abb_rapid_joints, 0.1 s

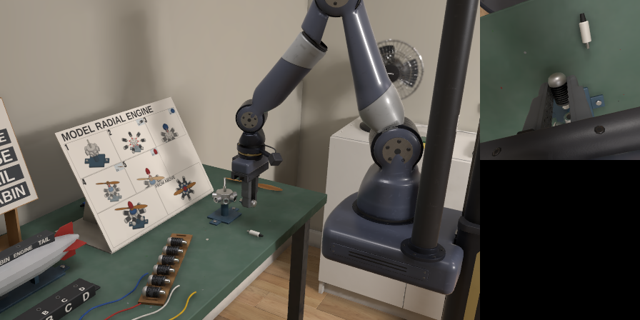R joints -21 30 112 0 37 -160, 377 119 66, 0 0 -100, -1 100 0, 20. Torso joints 542. Base. Camera -212 1162 625, 48 -80 -35, -86 -52 2
MoveAbsJ [-20.5,30.5,112.5,0.1,37.0,-160.1], vmax, fine, tool0;
g_MoveTo 19.8;
Set_torso [541.7];
Set_base [0.0,0.0,0.0];

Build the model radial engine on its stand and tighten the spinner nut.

MoveAbsJ [-20.5,30.4,112.4,0.0,37.0,-160.1], vmax, fine, tool0;
g_MoveTo 0.3;
Set_base [0.1,0.2,0.0];
